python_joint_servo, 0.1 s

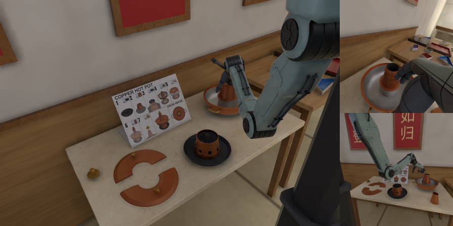R joints 12 18 95 -14 -71 54, 715 -155 250, 34 20 -92, 52 -86 1, 92, tips 19 0 148, 31 112 150, 9 112 150, -13 48 79. Torso joints 740. Base. Camera -330 457 911, 79 -22 -57, -31 -95 -6
arm.servo_j([0.217, 0.308, 1.652, -0.236, -1.242, 0.940])
arm.gripper.move(0.092)
arm.move_thumb(0.019, 0.000, 0.148)
arm.move_index(0.031, 0.112, 0.150)
arm.move_middle(0.009, 0.112, 0.150)
arm.move_ring(-0.013, 0.048, 0.079)
torso.move(0.740)
base.move(0.000, 0.000, 0.000)

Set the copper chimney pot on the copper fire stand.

arm.servo_j([0.290, 0.414, 1.501, -0.129, -1.163, 0.833])
arm.move_thumb(0.019, 0.001, 0.148)
